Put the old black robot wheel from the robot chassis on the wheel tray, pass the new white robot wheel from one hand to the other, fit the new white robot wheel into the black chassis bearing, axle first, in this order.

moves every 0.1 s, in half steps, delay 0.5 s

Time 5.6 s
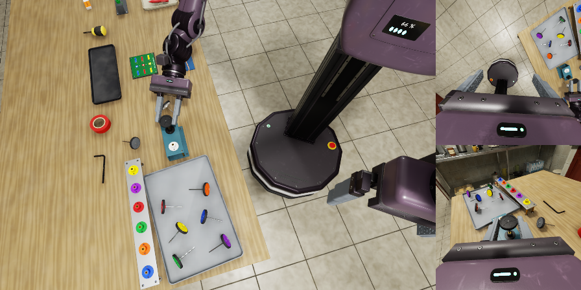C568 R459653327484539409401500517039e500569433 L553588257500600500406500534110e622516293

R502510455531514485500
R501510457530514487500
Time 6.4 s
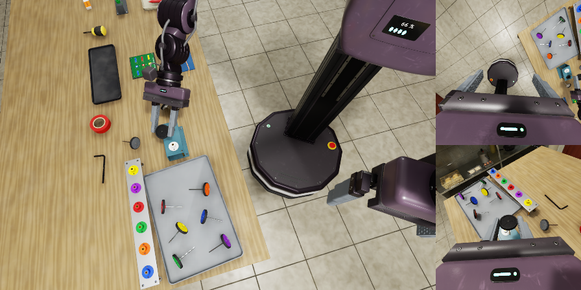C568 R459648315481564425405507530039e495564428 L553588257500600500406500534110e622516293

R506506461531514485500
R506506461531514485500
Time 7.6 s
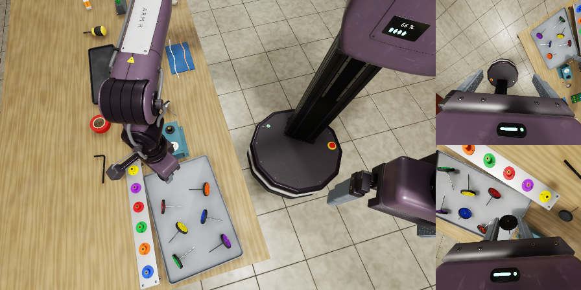C568 R460655289496599486423506563039e474570367 L553588257500600500406500534110e622516293

hold
hold
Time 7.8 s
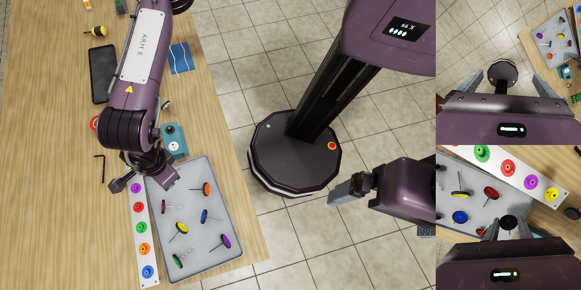C568 R461664287501600499427502568039e476572357 L553588257500600500406500534110e622516293

R502508501498500499500
R502518501497500501500
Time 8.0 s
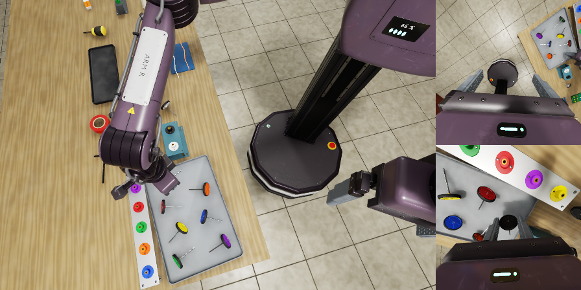C568 R461669288505600505428500570039e478573351 L552588257500600500406500534110e622516294

R504520502
R504518502497498501515
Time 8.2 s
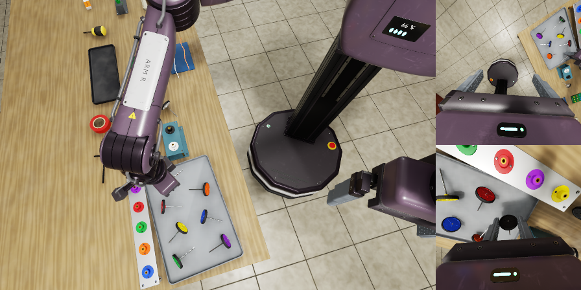C568 R461670288504600505429499570039e478573350 L553588257500600500406500534110e622516293

hold
hold
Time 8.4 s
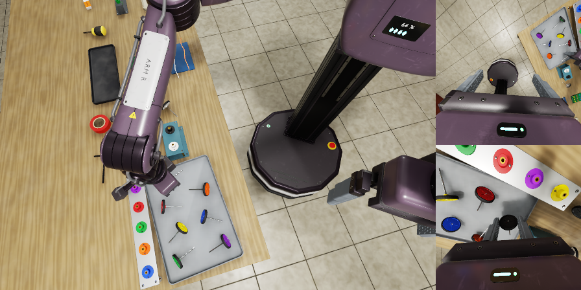C568 R461669288504600505429499571039e478573350 L553588257500600500406500534110e622516293

hold
hold
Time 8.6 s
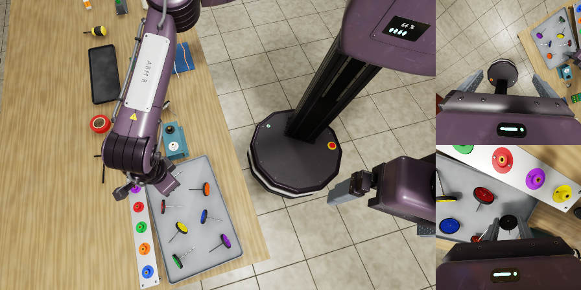C568 R461672288504600505429500571039e479574350 L553588257500600500406500534110e622516293

hold
hold
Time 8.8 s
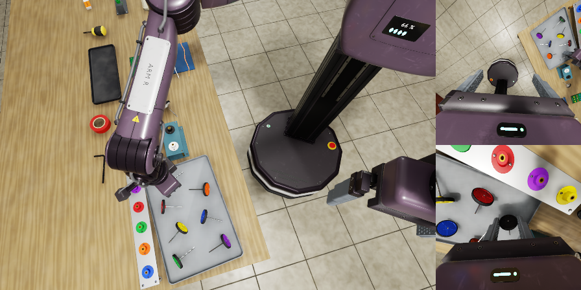C568 R461674288504600504429500570039e479575350 L553588257500600500406500534110e622516293

hold
R504478502
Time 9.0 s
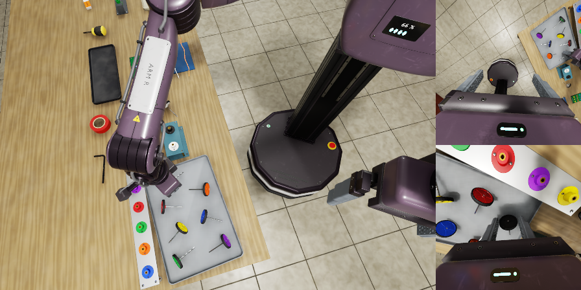C568 R461674288504600504429500570051e479575351 L553588257500600500406500534110e622516293

R503454503
R501428503e497466507
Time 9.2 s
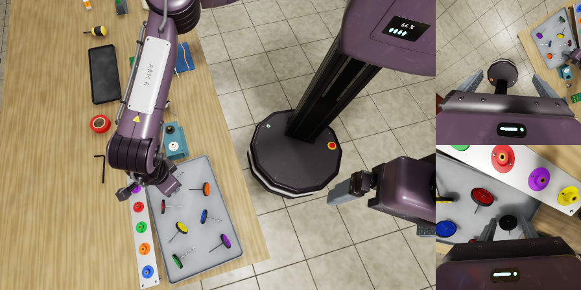C568 R461675288504600504429500570054e479575351 L553588257500600500406500534110e622516293

R501414507500498500500e494448508
R501422522500486500500e493446521
R498442540500474500500e492460534
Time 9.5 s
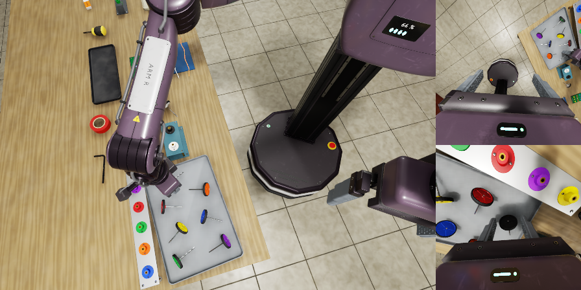C568 R461674288504600504429500570054e479575351 L553588257500600500406500534110e622516293

R496468549500468500500e493476536
R496490550500466500500e493492543
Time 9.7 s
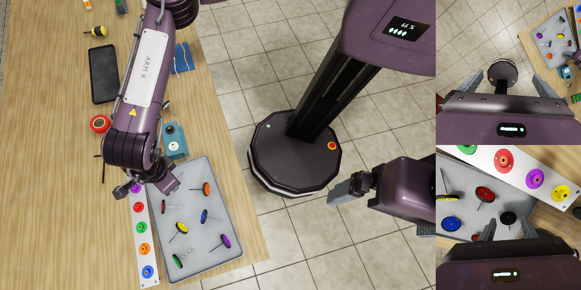C568 R461668288504600503429500570054e478573352 L553588257500600500406500534110e622516293

R496494550498466499500e494498543
R496494549500466500500
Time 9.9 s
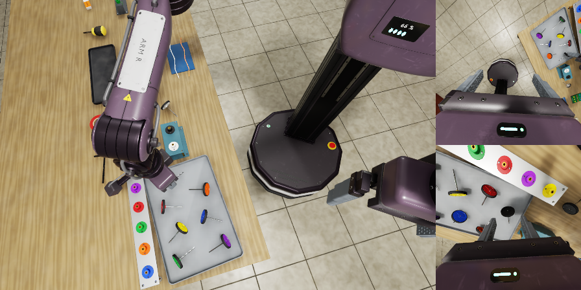C568 R461658289504600503427501568054e477567354 L553588257500600500406500534110e622516294

R496494549499466502500
R496494549500466500500
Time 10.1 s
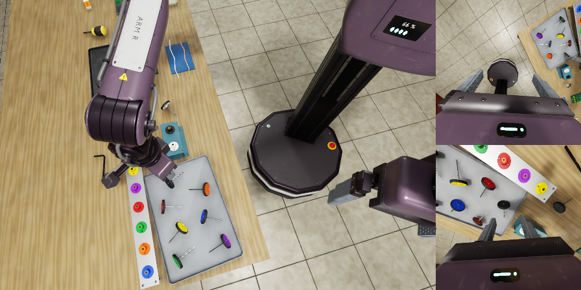C568 R460654292503600503422501562054e476563359 L553588257500600500406500534110e622516293

R497496551500466500500
R497498551498466499500
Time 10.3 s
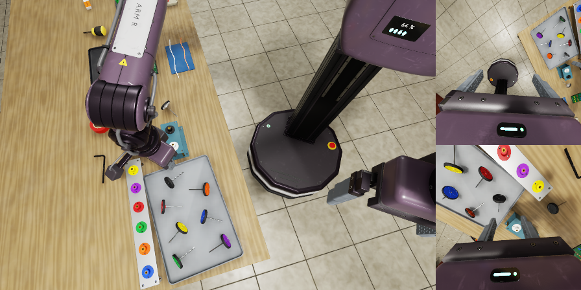C568 R460653299503600503412501548054e475562364 L553588257500600500406500534110e622516293

R496498550498466499500
R496500550499466502500
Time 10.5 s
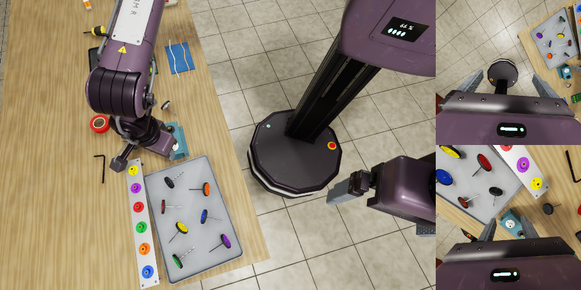C568 R459652305502600503407501536054e474561370 L552588257500600500406500534110e622517294

R496502550499466502500
R496504550500466500503
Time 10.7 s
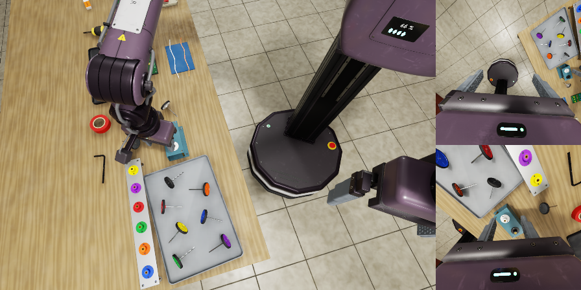C568 R458652310502600503403501523054e474562375 L553588257500600500406500534110e622516294

R496508550500466500500
R496510550498468499500
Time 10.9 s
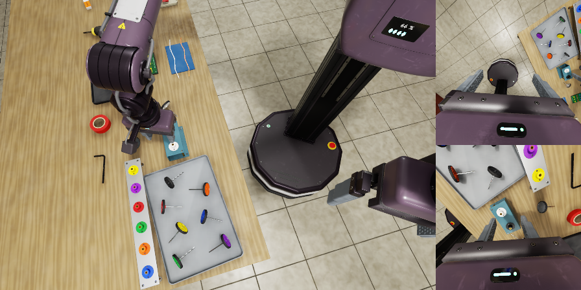C568 R457652316502600502401502510054e474564381 L553588257500600500406500534110e622516294

R498510549498468499500
R496512549499466502504
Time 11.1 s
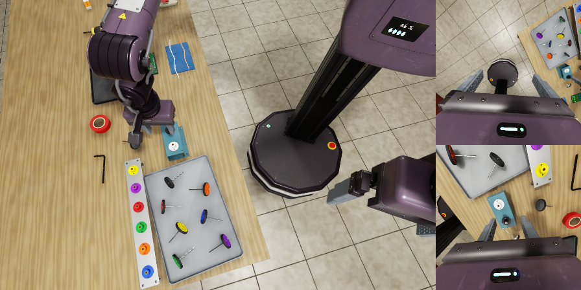C568 R457652321501600502400501497054e475565387 L553588257500600500406500534110e622517294

R496514549499466502500
R496514550498466499500e515502537
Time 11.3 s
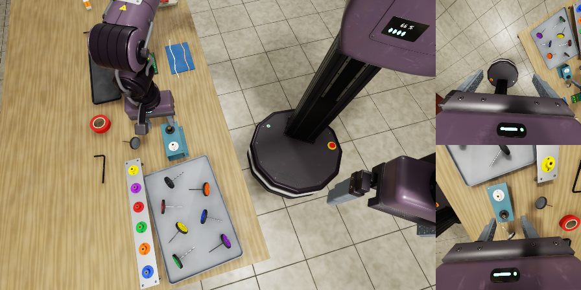C568 R456653327501600502401501483054e476567392 L553588257500600500406500534110e622517294

R496514550498466499500e514496532
R496514549499466502500e516494533
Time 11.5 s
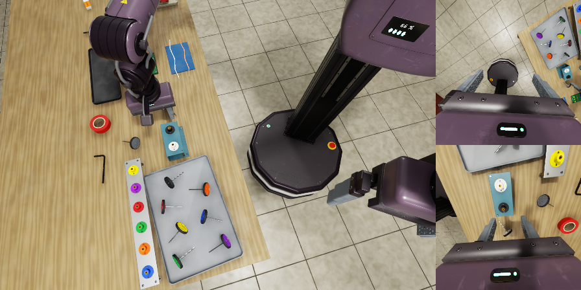C568 R455654332501600501404501471055e477569398 L553588257500600500406500534110e622517294

R497512547499466502503e514494528
R498510545500470500500e512492523
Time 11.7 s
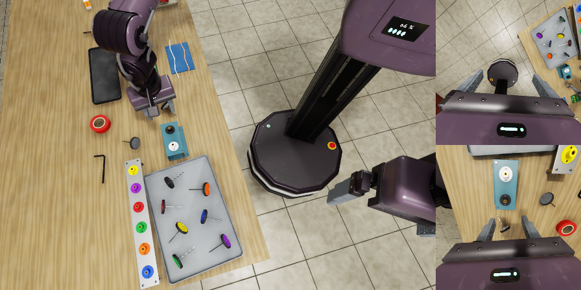C568 R454656338500600501409501458058e479571403 L553588257500600500406500534110e622517294

R498508534500478500500e510490517
R499506523500484500500e505492509
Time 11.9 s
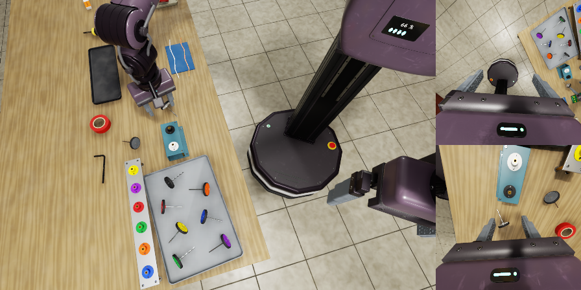C568 R454658343501600501416501447058e481572407 L553588257500600500406500534110e622516294

R502502512e500496500
hold
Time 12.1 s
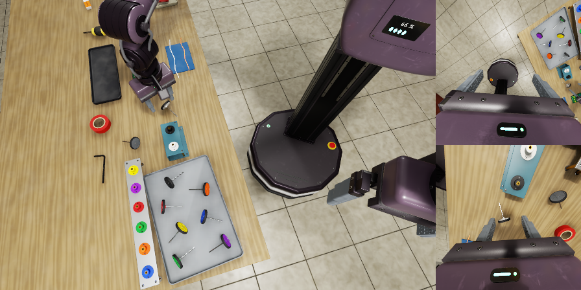C568 R453659349500600500423500436061e483572411 L553588257500600500406500534110e622516293

hold
hold
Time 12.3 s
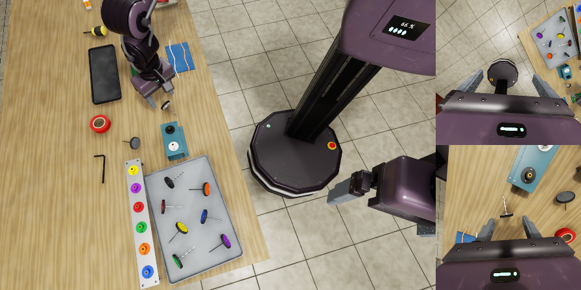C568 R452661353500600500431500428061e485571415 L553588257500600500406500534110e622516293

R501516503499498502497
R499536502497498501495
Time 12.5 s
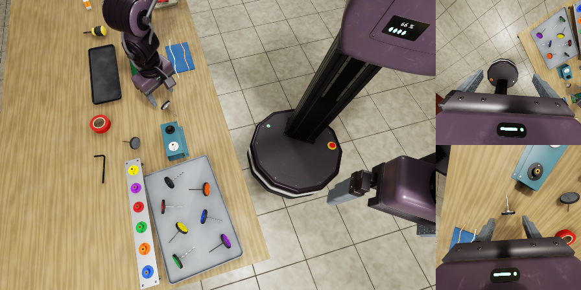C568 R452662355500600500435500424061e486570416 L553588257500600500406500534110e622516293

R499544502
R502546501500498500500
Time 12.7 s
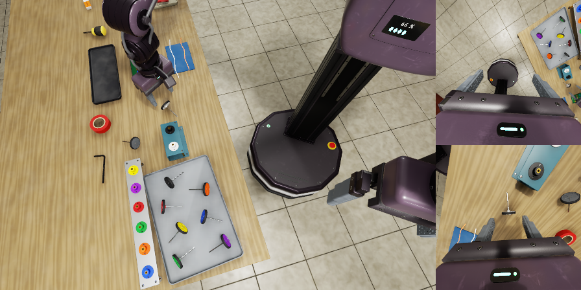C568 R452662355500600500435500424061e486570416 L553588257500600500406500534110e622516293

R502540501
R502528501
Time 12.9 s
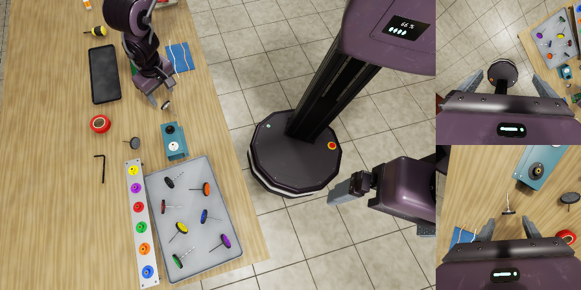C568 R452662355500600500435500424061e486570416 L553588257500600500406500534110e622516293

R504514502
hold
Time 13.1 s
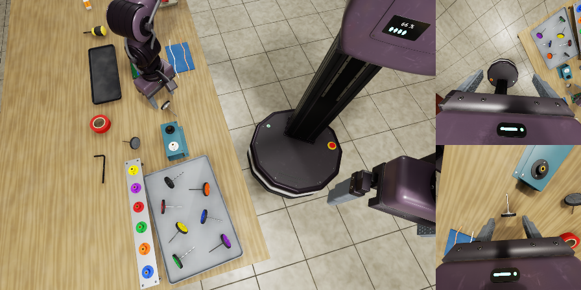C568 R452666355500600500435500424061e486570416 L553588257500600500406500534110e622516293

hold
R502496501500500500460
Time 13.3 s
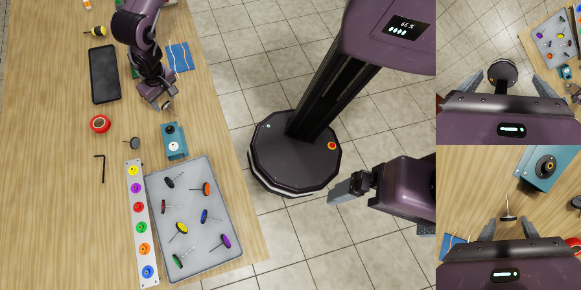C568 R452673355500600500436500423056e484569414 L553588257500600500406500534110e622516293

R502498501500500500460
R502498501499500502460
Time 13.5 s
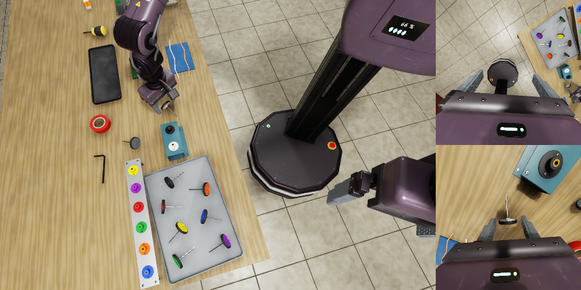C568 R452675355500600500436500423056e483569412 L553588257500600500406500534110e622516293

R502498501
R502498501500500500460
R502498501500500500490
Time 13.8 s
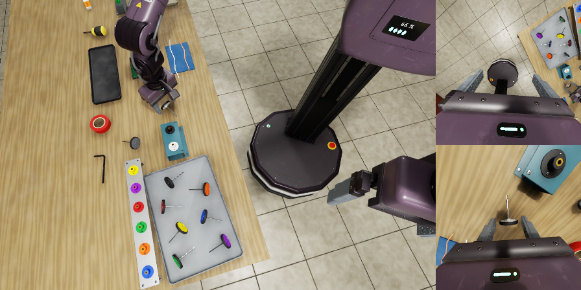C568 R452676355500600500436500423056e483569412 L553588257500600500406500534110e622516293

R502498501500500500490
R502498501500500500490
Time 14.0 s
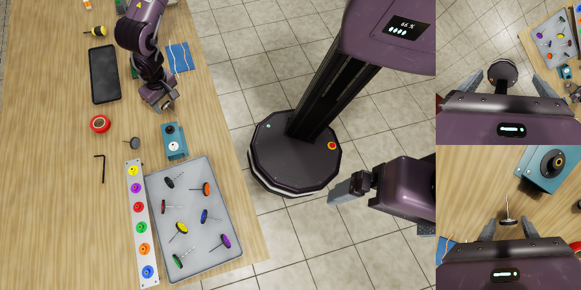C568 R452676355500600500436500423049e483569412 L553588257500600500406500534110e622516293

hold
hold
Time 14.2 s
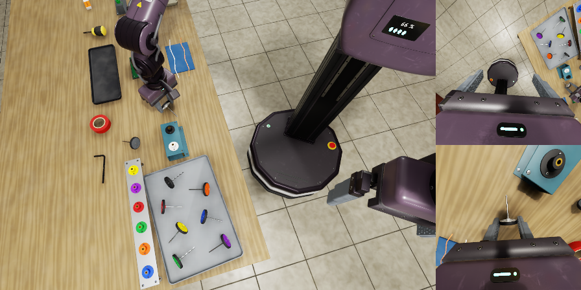C568 R452676355500600500436499423039e484569412 L553588257500600500406500534110e622516293

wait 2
R504478500 L500508504498506504497
R509456500 L496518509498514506491
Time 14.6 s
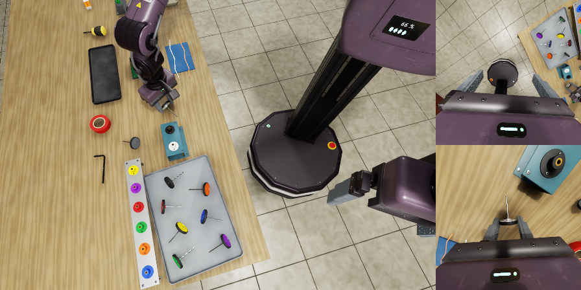C568 R452676355500600500436500423039e483569412 L553588257500600500406500534110e622516293

R520442494 L493526512499522508500
R533438484 L487532514497528512485
R556454467500498500500e501508498 L484536517494532513500
R574474454500496500500 L484536517494532513494
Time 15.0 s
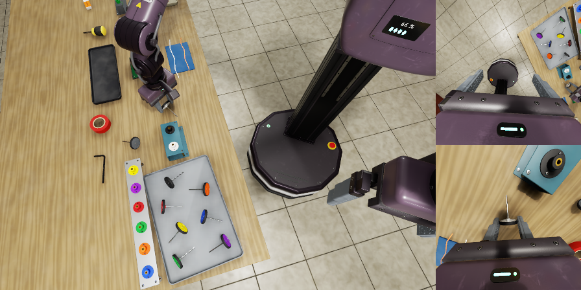C568 R452675355500600500436500423039e483569412 L552588257500600500406500535110e622516293

R581486448501494498500 L485536515496532514500
R582488446501494498500 L485534515496532514494
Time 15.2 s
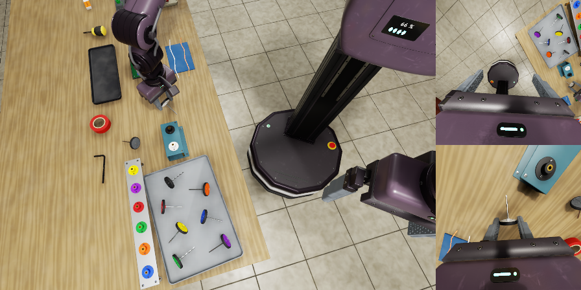C568 R452671355500600500436499423039e485569414 L552590258498600499408499539110e624517291

R580490441500496500500 L484532517496532514500
R575494437500496500500 L486532518496532514495e508512486
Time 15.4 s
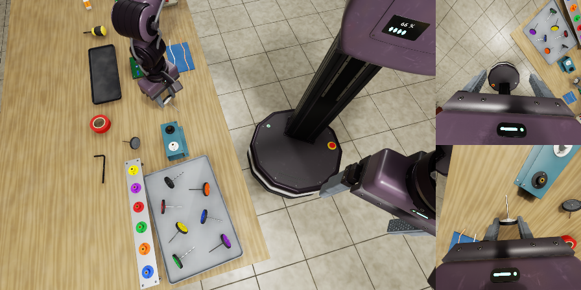C568 R455664353500600500436499423039e486569416 L550594260494600499413495548095e627518289

R569498432500494500500 L487532516496532514500
R561502424498494499500 L486532518496532514494
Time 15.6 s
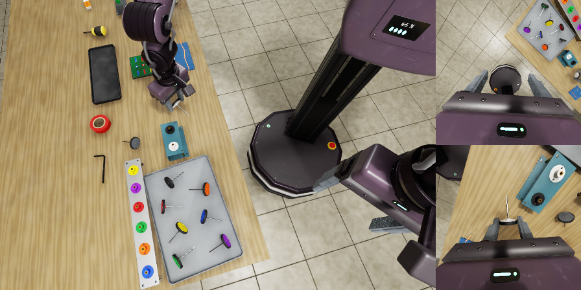C568 R466661347499600500438499422039e485570415 L547599262488599497422492562089e629519286

R553506418498496499500 L487532516495532511500
R547510416500496500500 L487530516495532511495
